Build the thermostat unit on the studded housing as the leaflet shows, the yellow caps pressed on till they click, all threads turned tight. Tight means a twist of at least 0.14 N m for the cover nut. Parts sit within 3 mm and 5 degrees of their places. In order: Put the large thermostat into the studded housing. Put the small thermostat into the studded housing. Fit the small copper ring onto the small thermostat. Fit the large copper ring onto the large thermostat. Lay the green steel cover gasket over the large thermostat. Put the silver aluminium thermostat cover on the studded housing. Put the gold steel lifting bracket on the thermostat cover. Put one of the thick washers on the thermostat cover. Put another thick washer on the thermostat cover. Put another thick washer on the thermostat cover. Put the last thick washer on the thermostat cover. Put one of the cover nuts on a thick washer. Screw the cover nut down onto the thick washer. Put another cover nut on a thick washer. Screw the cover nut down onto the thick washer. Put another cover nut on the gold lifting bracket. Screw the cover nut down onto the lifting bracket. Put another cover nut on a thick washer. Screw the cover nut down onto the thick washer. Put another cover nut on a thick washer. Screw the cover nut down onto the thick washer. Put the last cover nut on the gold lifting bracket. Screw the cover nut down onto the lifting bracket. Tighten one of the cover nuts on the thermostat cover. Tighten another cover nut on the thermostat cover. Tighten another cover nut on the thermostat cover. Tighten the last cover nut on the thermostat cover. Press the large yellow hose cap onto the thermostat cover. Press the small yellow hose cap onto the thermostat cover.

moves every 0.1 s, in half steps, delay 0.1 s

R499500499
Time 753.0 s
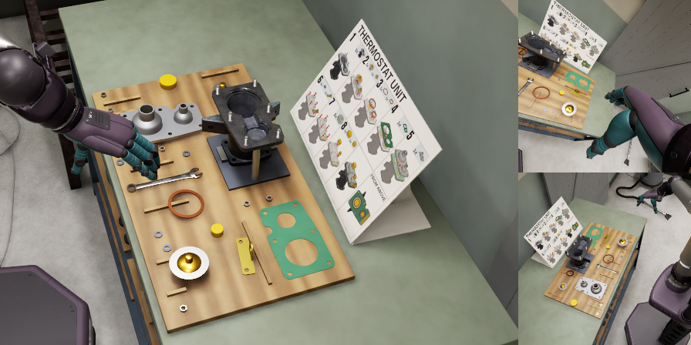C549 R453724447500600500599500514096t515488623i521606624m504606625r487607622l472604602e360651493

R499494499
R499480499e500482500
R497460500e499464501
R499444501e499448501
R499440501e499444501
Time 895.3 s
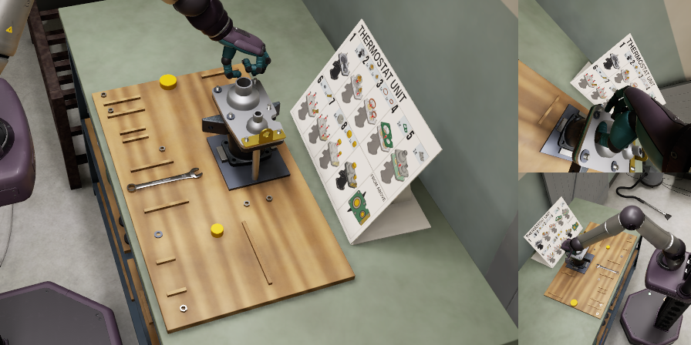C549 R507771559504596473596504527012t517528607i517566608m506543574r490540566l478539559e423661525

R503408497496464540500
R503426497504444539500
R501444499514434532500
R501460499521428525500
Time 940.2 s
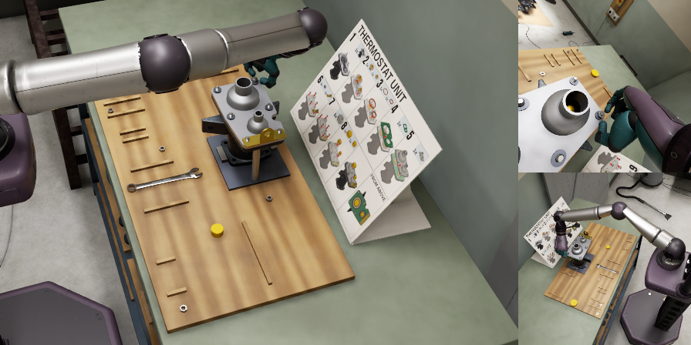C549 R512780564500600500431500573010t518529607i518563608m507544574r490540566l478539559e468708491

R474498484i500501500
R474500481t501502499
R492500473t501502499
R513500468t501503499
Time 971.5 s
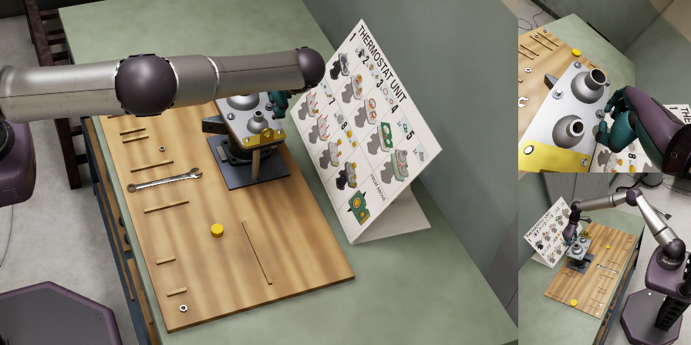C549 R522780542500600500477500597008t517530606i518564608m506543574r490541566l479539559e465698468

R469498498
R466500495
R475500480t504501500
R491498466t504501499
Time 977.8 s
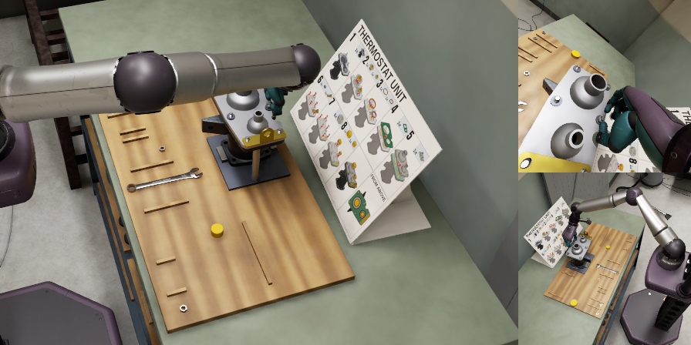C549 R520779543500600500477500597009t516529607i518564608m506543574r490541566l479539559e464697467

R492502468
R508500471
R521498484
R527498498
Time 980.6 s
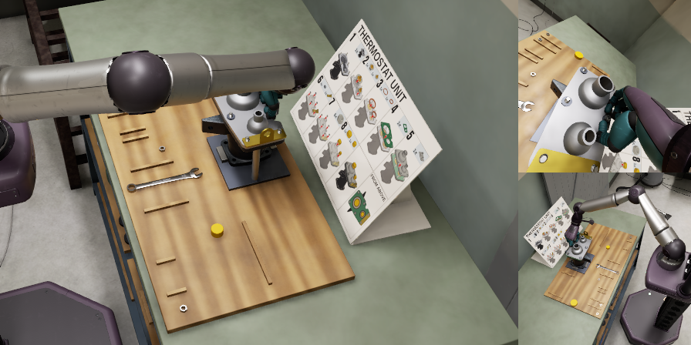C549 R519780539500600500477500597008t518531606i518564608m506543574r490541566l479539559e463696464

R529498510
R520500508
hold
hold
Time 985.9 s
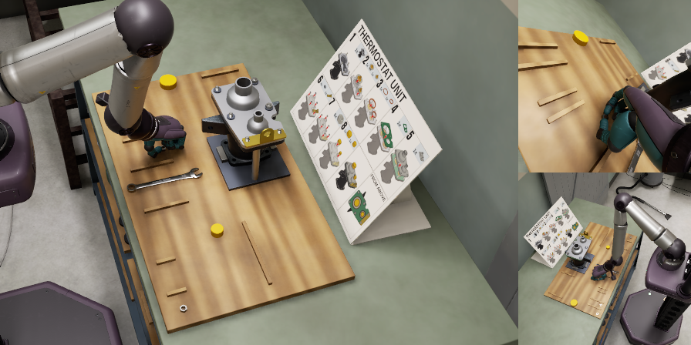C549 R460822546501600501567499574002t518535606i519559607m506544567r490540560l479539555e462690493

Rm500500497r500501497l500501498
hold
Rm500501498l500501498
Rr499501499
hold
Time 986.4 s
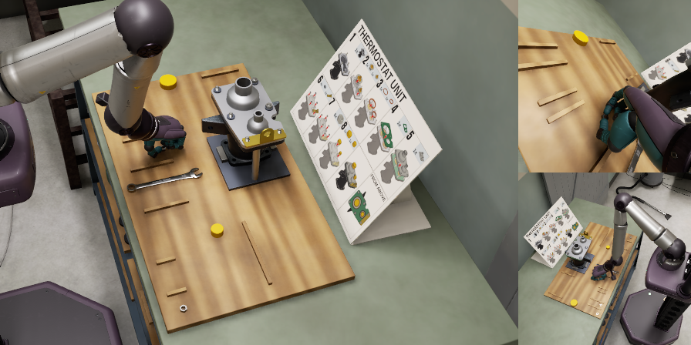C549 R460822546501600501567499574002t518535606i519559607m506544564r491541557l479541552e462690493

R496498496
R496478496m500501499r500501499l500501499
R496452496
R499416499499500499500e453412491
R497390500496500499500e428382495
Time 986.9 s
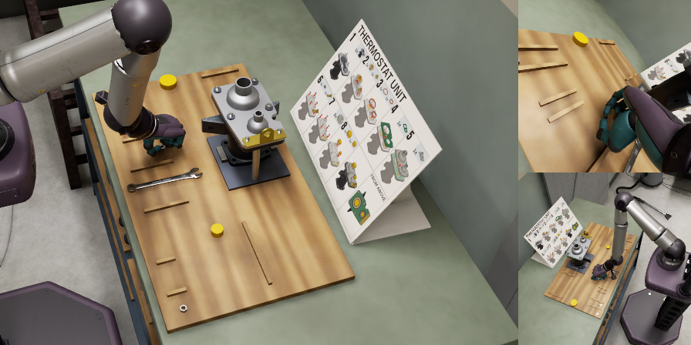C549 R460819545500600500567499574003t518534606i519558608m506545563r490542556l478541551e460687492

R499364501490500496500
R497350500483498495500
R496356502480498492500
R496372502479496494500
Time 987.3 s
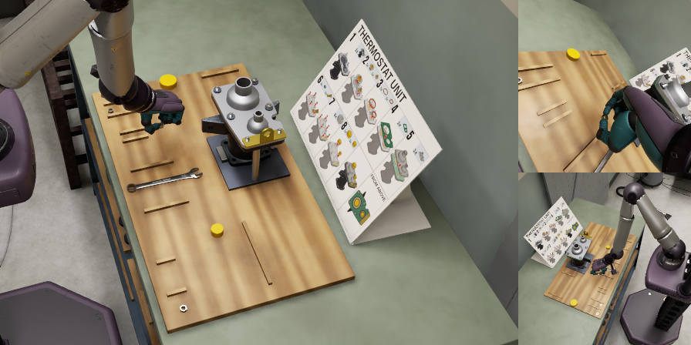C549 R460799545502600496567502575003t518534606i519558608m506546562r490542556l478542551e444665494

R497386503480494495500
R508388500481486496500
R518382498483478498500
R538386489486470500500
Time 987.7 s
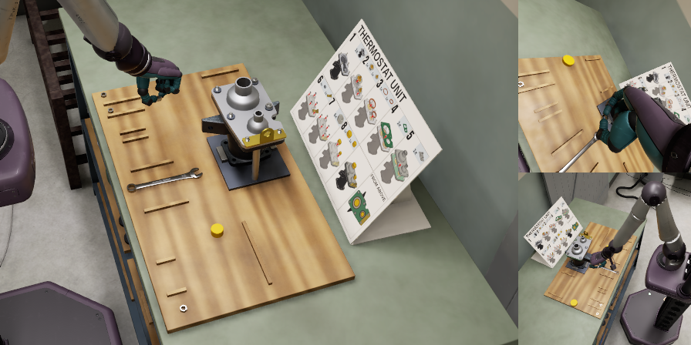C549 R461777545507598483563509577003t518534606i519558608m506546562r490542556l478542551e409644501

R564410475487462505500e454482487
R595440460490458507500e521500481
R619466453495452511500
R632484451503446514500
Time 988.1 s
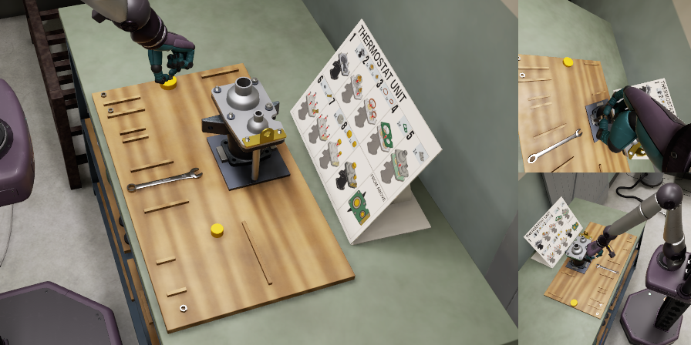C549 R469763542509597478548516586003t518534606i519558608m506546562r490542556l478542551e404642500

R641492446512442517500
R650496440519438518500
R655498437523436519500
R659500436526434516500
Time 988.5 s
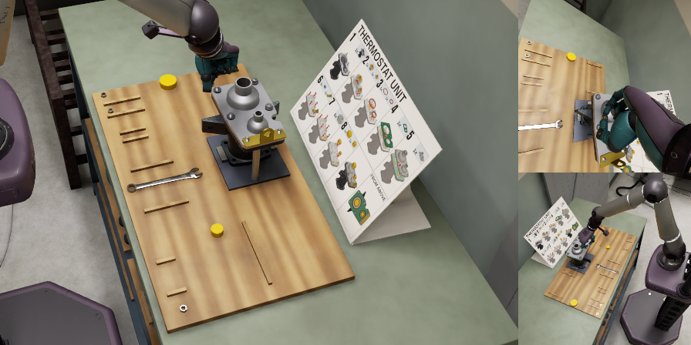C549 R495761533506599485512514598003t518534606i519558608m506546562r490542556l478542551e430653493

R651512439523440513500
R633534444517448508500
R599560456511458505500
R557578474506470503500e579612498
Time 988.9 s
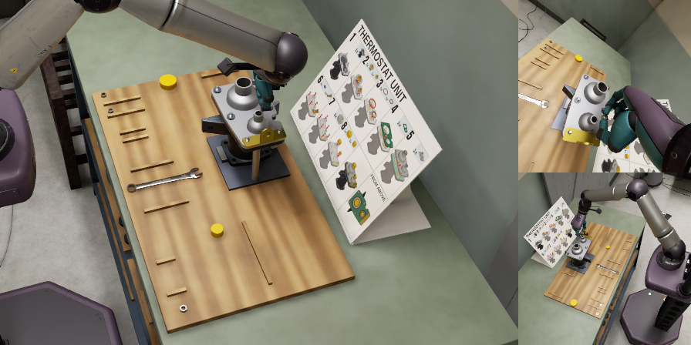C549 R520764524501600498478502598003t518534606i519558608m506546562r490542556l478542551e454675487

R524574489501480501500
R504550498
hold
R499504501500500497500t501505498r500501500
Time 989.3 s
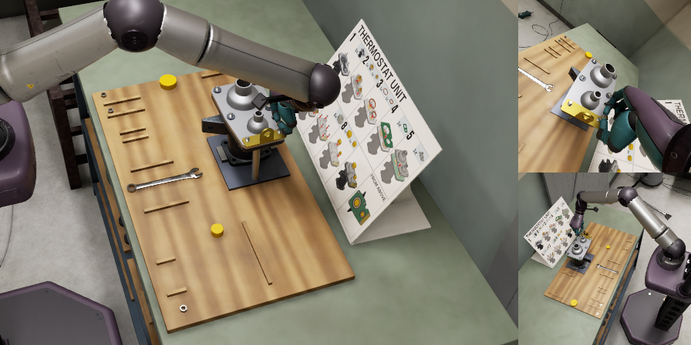C549 R525775522499600500467500594003t518534606i519558608m506546562r490542556l478542551e459684487

hold
hold
R497500500
R497502500
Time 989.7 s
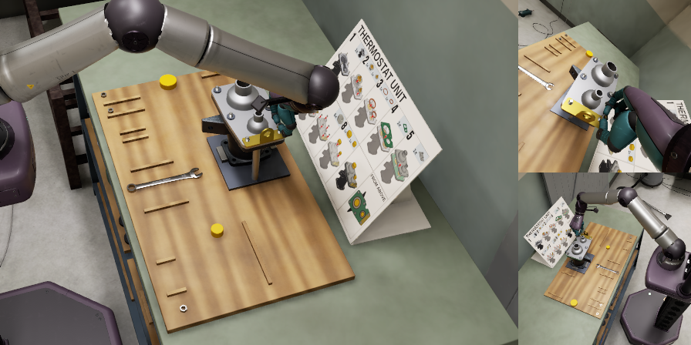C549 R525776522501600500467500594003t518534606i519558608m506546562r490543556l478542551e459684487

R497504500
R499506499
R499506499
R499506499
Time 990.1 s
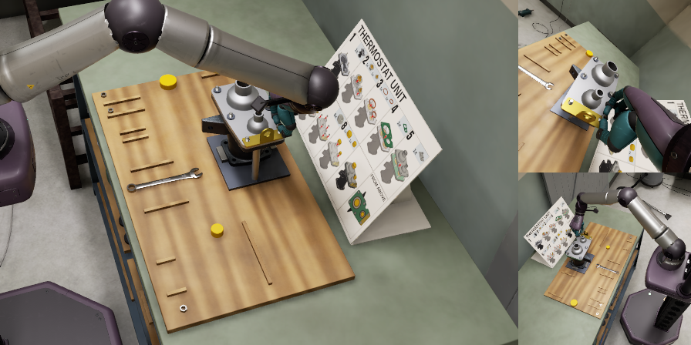C549 R525777522501600500467500594003t518534606i519558608m506546562r490543556l478542551e460684487

R499506499
R499506499
hold
hold
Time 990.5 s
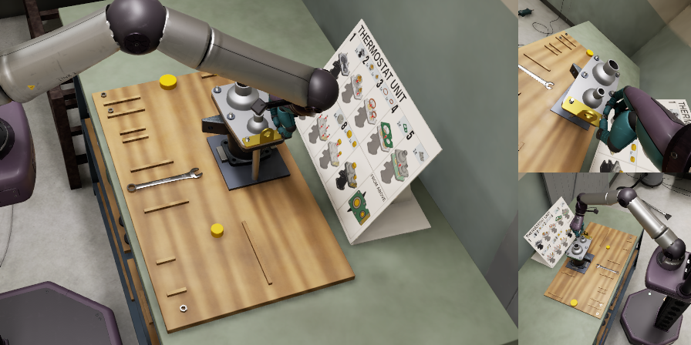C549 R525778522501600500467500594003t518534606i519558608m506546562r490543556l478542551e460685487

hold
R497498500t501504498i501496498
Rt500501499i500499499
Rt500499500i500501500
Rt500496500i500503500
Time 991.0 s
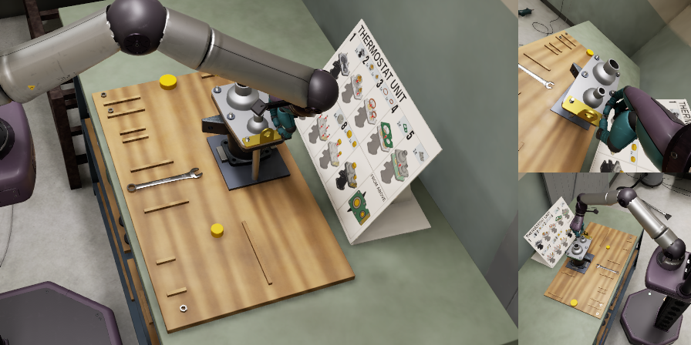C549 R525778522501600500467500594003t518534606i519558608m506546562r490543556l478542551e460685487

Rt500495502i500504500
Rt500497500
Ri499503500m500499505r500500503l500499501
Rm500498507r500498506l500498505
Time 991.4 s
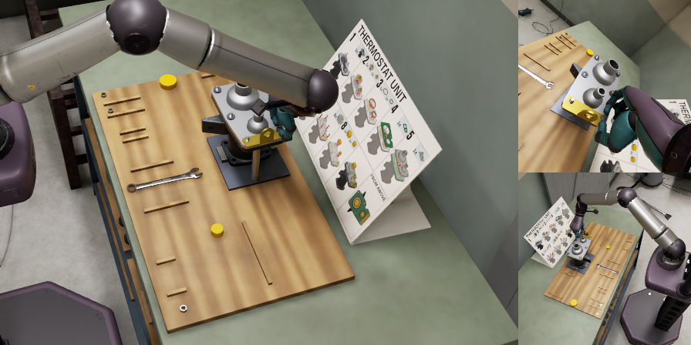C549 R525778522501600500467500594010t518530607i519562608m506545563r490543556l478542551e460685487

Rt499501500m500498507r500499504l500498504
R497504506m500499507r500498506l501499506
R493508513
R485510513500500503500r500498503l501500504
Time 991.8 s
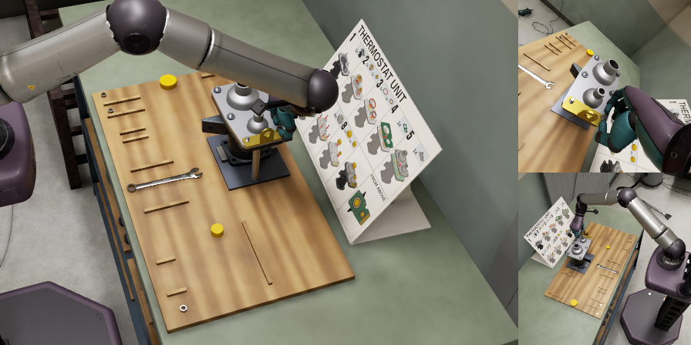C549 R525778523501600500467500594008t517530607i518564608m506543572r490541563l479539556e460685488

R476506505r500500502l500500502
R484502485r500500501
R498500468t501502499
R513498471
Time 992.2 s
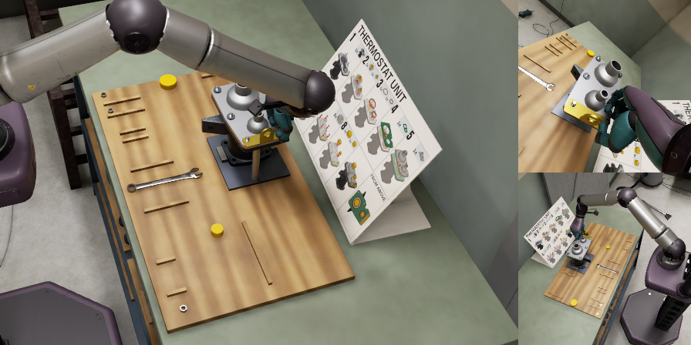C549 R523780522500600500467500594009t517530607i518564608m506543573r490540565l479539559e460684487

R521498487m500500501
R527498501
R527498506
R513500521t500499500
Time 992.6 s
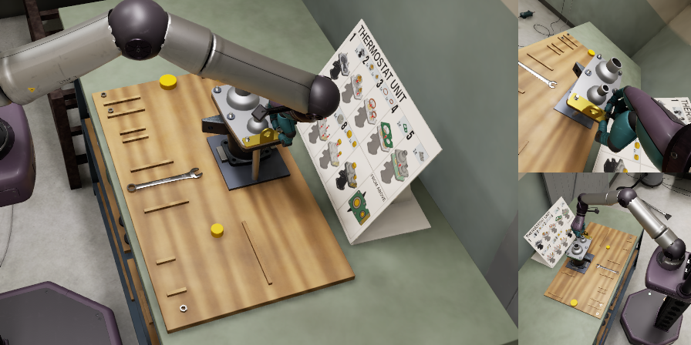C549 R526779521499600500467500594009t518531606i518566608m506543574r490540565l479539559e462688486

R495500534i500497499
R478498529
R473498511i500499500r500500501
R470498497
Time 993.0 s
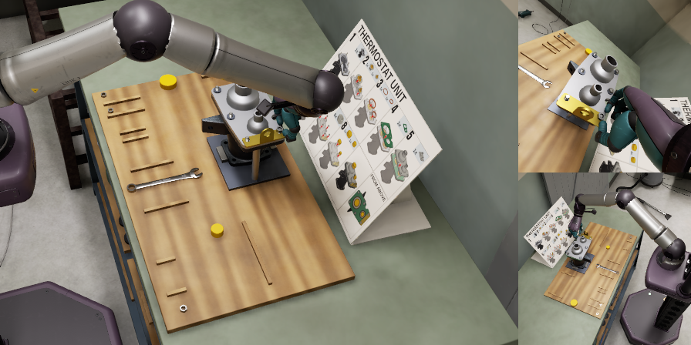C549 R526780524499600500467500594009t518530607i518563608m506543574r490540565l479539559e462688488

R469498492t501501499
R480498481t502502499
R498498468
R513498471
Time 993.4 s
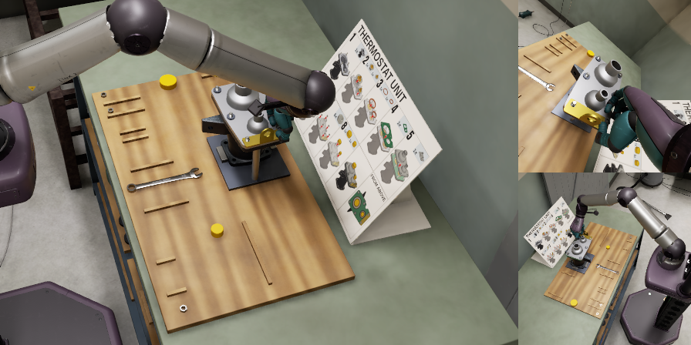C549 R523779522499600500467500594009t517530607i518563608m506543574r490540566l479539559e460684486

R522500485
R527498501
R527498506
R515500522
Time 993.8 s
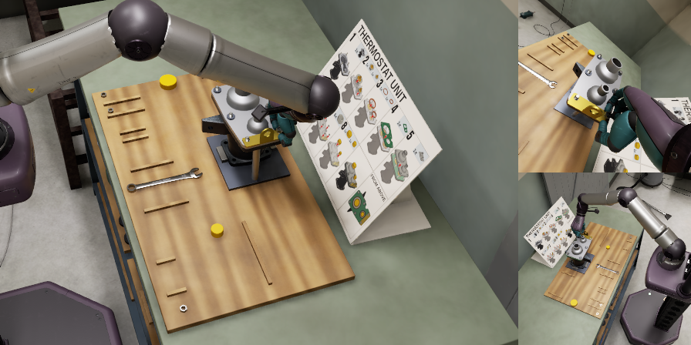C549 R526779521499600500467500594009t518531606i518565609m506543574r490540566l479539559e462688486

R497500535i500498499
R480498530
R473496511e488478510
R470498497
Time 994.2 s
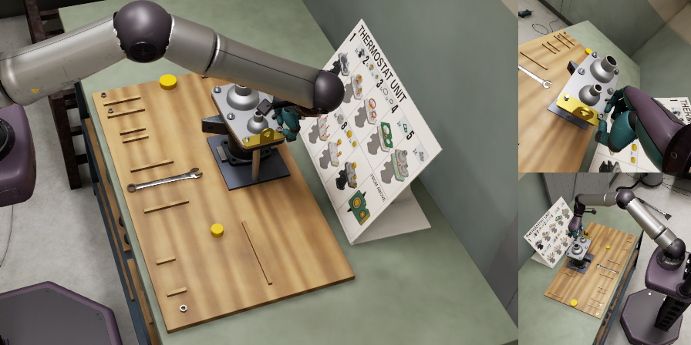C549 R526780525499600500467500594009t517530607i518563608m506543574r490540566l479539559e461687488

R467498491t501501500
R480500478t502501499
R496498466t502502499
R513498471t502502499
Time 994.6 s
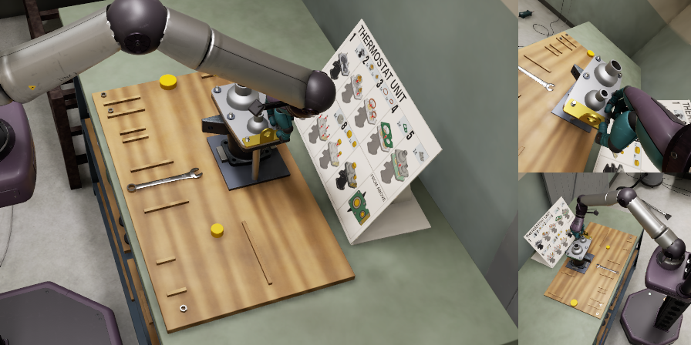C549 R523779522499600500467500594009t517529607i518563608m506543574r490540566l479539559e460684487

R522500488t501501500
R527498501t499500500
R527498506t499500500
R515500519
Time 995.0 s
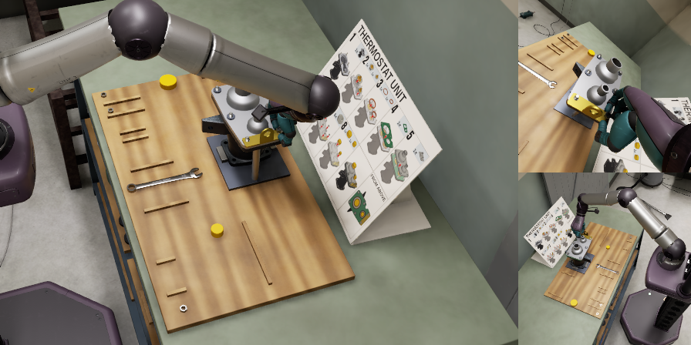C549 R525779520499600500467500594009t518531606i518565608m506543574r490540566l479539559e461687486

R495500534
R478498529
R472496512
R470498497
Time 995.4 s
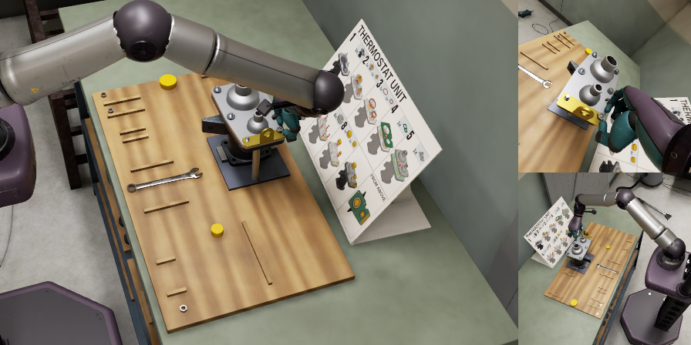C549 R527780524499600500467500594008t517530606i518564608m506543574r490540566l479539559e462688488

R469498492
R480498478t503501499
R498498468
R513498471t502502499
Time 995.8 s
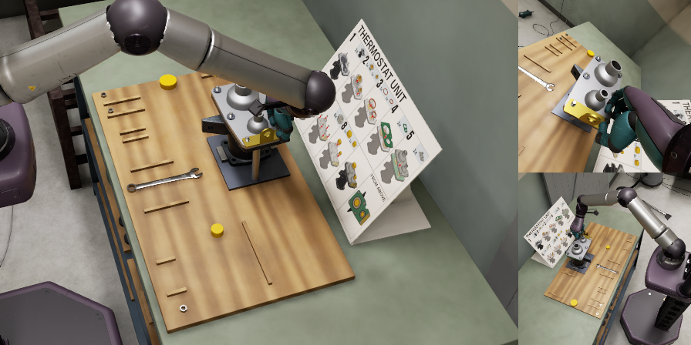C549 R523779523499600500467500594010t517529607i518564608m506543574r490540566l479539559e460684487

R522500488t500501500
R524500506
R526498513t499500500
R519500509
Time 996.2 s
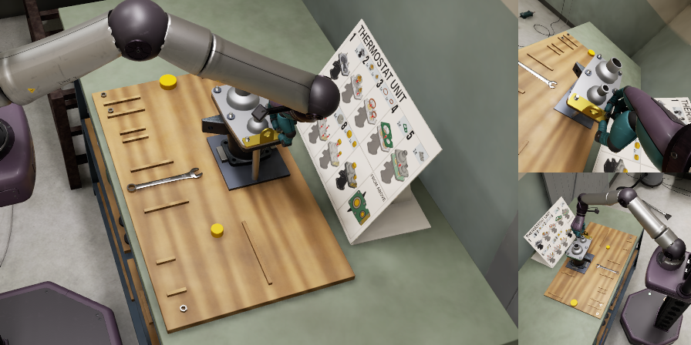C549 R525779520499600500467500594009t518531606i518565608m506543574r490540566l479539559e461687486

R510498504
hold
hold
hold
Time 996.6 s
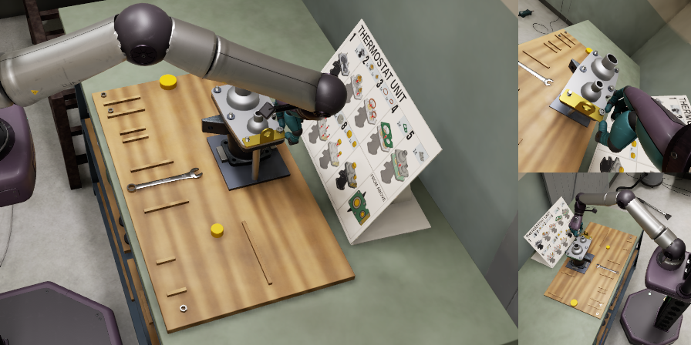C549 R528780522499600500467500594008t518531606i518564608m506543574r490540566l479539559e462690487

R490498513500500497500
R482500522
R478498520500498497500
R476500508
R473498499e489480506
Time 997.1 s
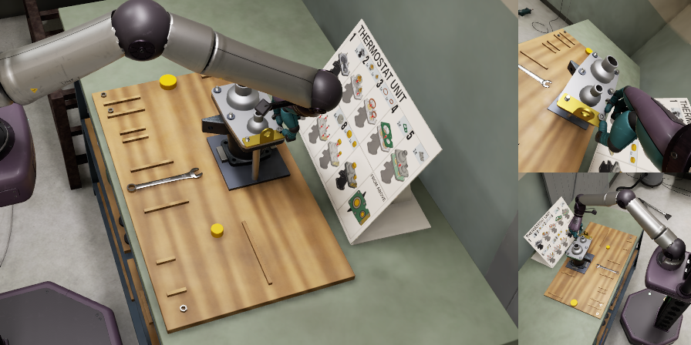C549 R526780524501600500467501594009t517530607i518564608m506543574r490540566l479539559e461687488

R470500497
R481498482
R498498468t502502499
R513498471t501502498
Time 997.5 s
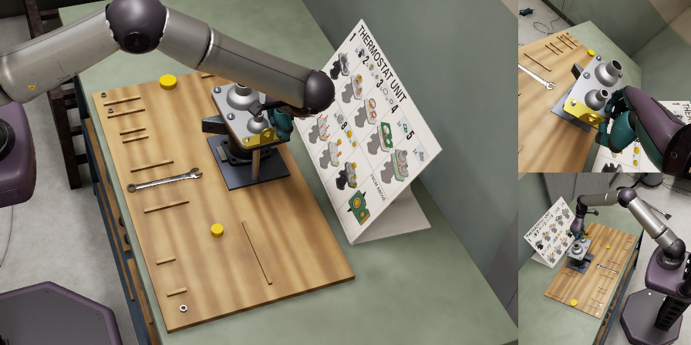C549 R523780523501600500466500594009t517529607i518564608m506543574r490540566l479539559e460684487

R521500487t500501499
R525500499
R527498506t500499501
R515498519t500499501
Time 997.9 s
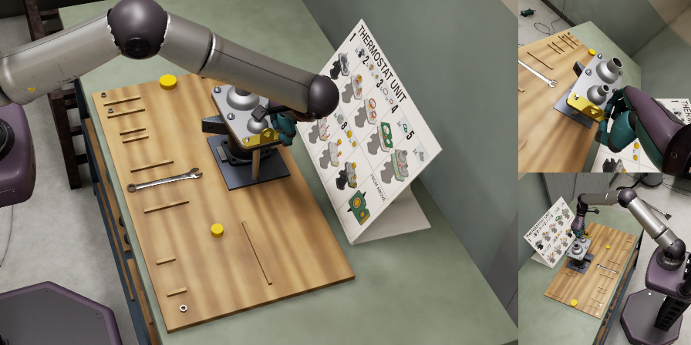C549 R525780521501600500466500594008t518531606i518565608m506543574r490540566l479539559e461687486

R497498535
R481498529
R472498512
R472498495
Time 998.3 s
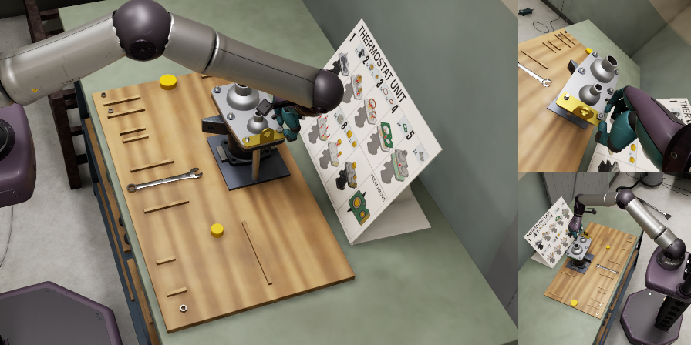C549 R526780525501600500466501594009t517529607i518564608m506543574r490540566l479539559e461687488

R467500491t501501499
R480500478
R496498466t503502498
R513498471
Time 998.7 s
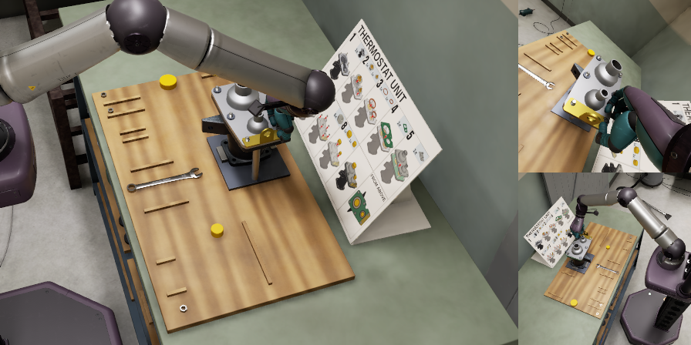C549 R523780523501600500466500594010t517529607i518564608m506543574r490540566l479539559e460684487

R521500487t501501500
R526500502t499500500
R527498506t499500501i500499500
R516498521
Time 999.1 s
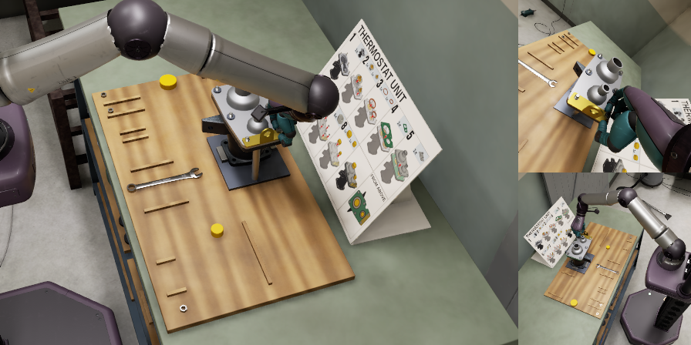C549 R525780520501600500466500594009t518530606i518565608m506543574r490540566l479539559e461687486

R497498535
R480498530
R472498512
R472498495e487476502
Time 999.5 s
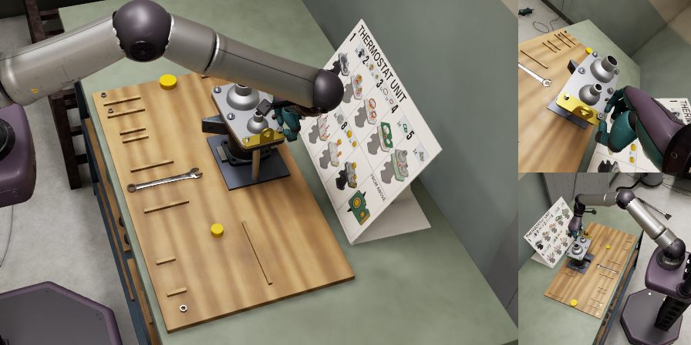C549 R526780525501600500466501594009t517529607i518564608m506543574r490540566l479539559e461687488

R469500490t502501499e489476500
R478500477e494486495
R495498465t503502498
R513498471t502503498
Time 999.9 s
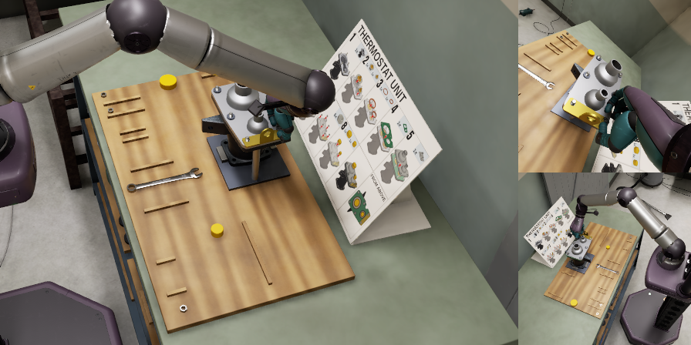C549 R523780523501600500466500594010t517529607i518564608m506543574r490540566l479539559e460684487

R522498488t500501500
R526500502
R527498506
R515500519
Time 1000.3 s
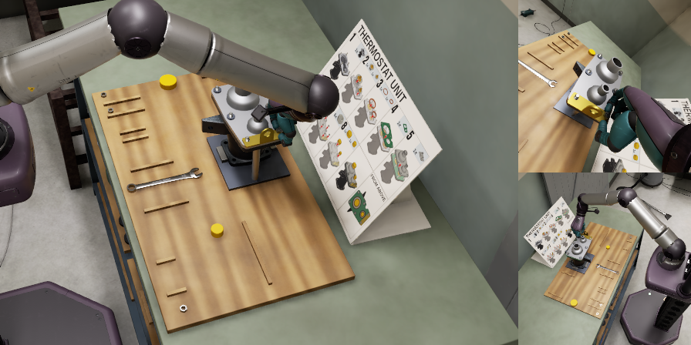C549 R525779520501600500466500594009t518531606i518565608m506543574r490540566l479539559e461687486

R498498534i500498499
R481498529
R472498512
R470498497
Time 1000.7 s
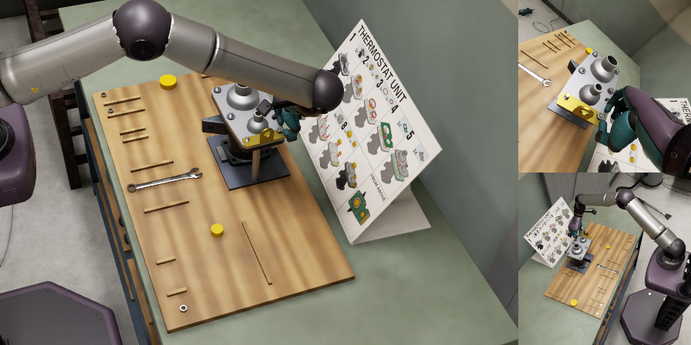C549 R527780525501600500466500594008t518531606i518564608m506543574r490540566l479539559e462688488

R467498491
R480500478
R496498466t503502499
R513500471
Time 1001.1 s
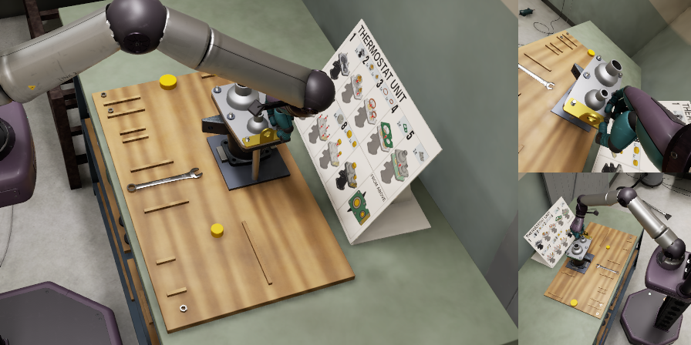C549 R523779522501600500466500594009t517529607i518564608m506543574r490540566l479539559e460684486

R522500488t500501499
R524500506t499500500
R526498513i500499500
R520498511
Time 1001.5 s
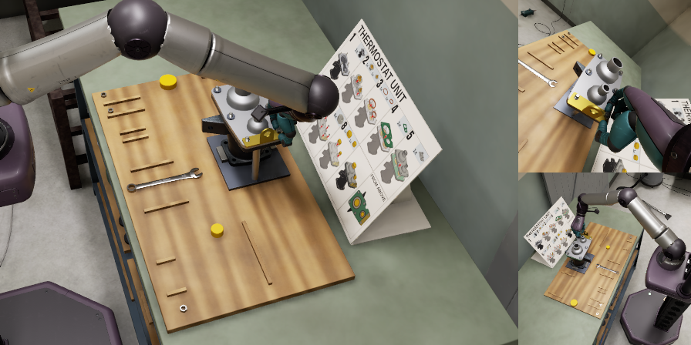C549 R526780521501600500466500594009t518531606i518565608m506543574r490540566l479539559e462688486

hold
hold
hold
hold
hold
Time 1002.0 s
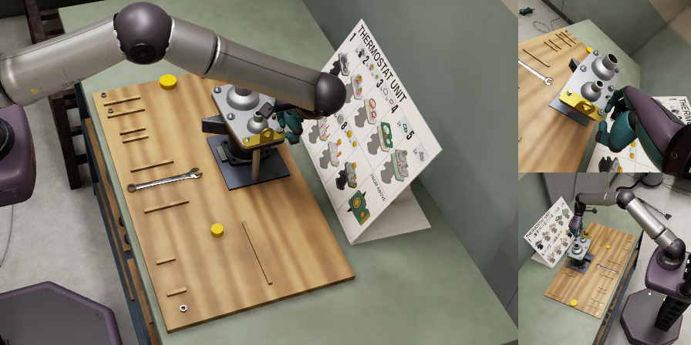C549 R528780522501600500466501594008t517530606i518564608m506543574r490540566l479539559e462689487

R490498510
R482498519
R475498518501500501500
R475498506
R473498499
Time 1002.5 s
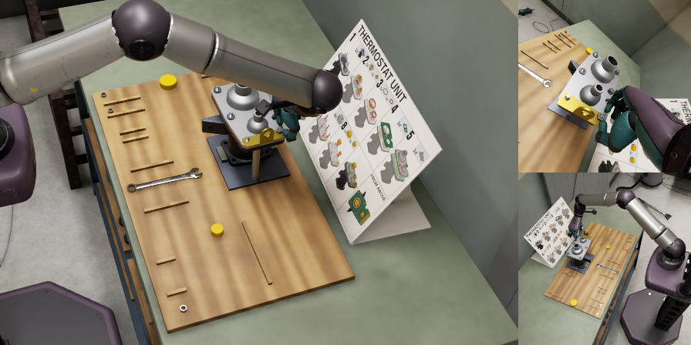C549 R526780524501600500466500594009t516529607i518564608m506543574r490540566l479539559e461687487

R472500495t502501499
R482500481e491488495
R499498466e500502492
R513498471t501502499
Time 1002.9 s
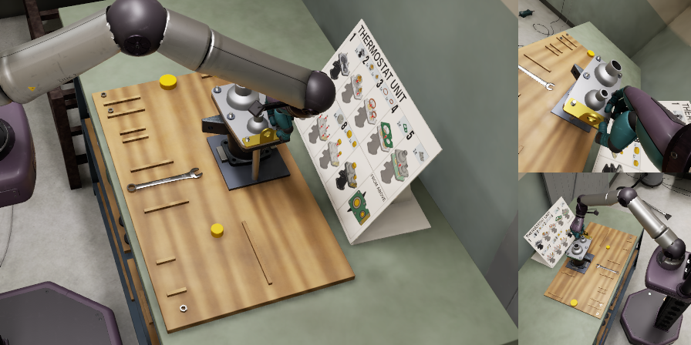C549 R523780522500600501466500594009t518529607i518564608m506543574r490540566l479539559e460685486

R521500487t500501500
R524500501
R528498505499502499500
R515500519
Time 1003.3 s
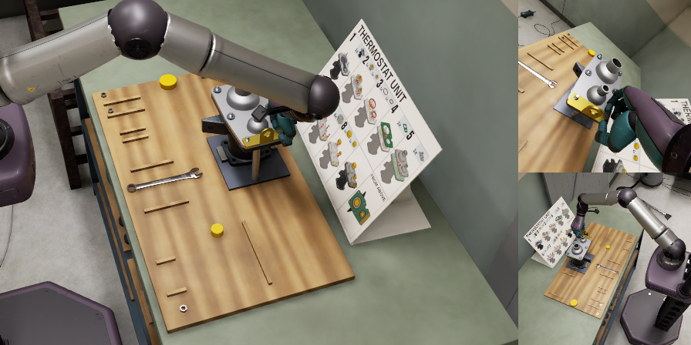C549 R526780521500600500466499594009t518531606i518566608m506543574r490540566l479539559e462688487

R498498534i500497499
R481498529
R472498512i500499500
R470498497
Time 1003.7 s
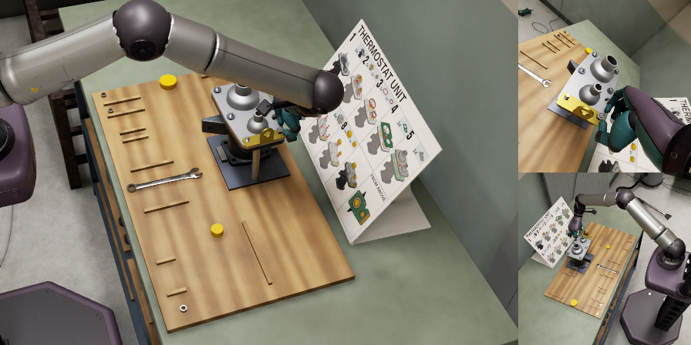C549 R527780524500600500467500594008t518530606i518563608m506543574r490540566l479539559e462688488

R467500491
R480500478
R496498466t503502499
R513498471
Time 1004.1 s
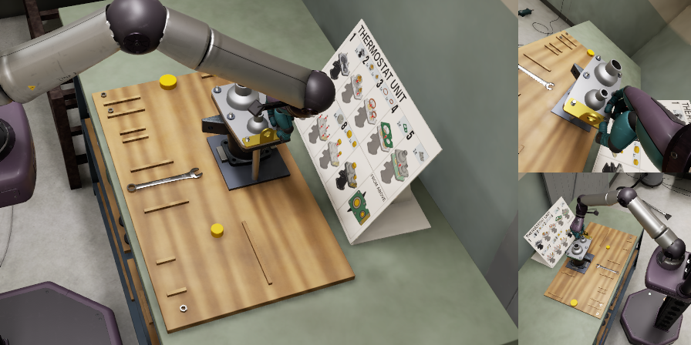C549 R523780522500600500467500594009t517530607i518563608m506543574r490540566l479539559e460684486

R521500487
R526500502t499500500i500501500
R528500505t499499500i500499499
R515500519i500498499
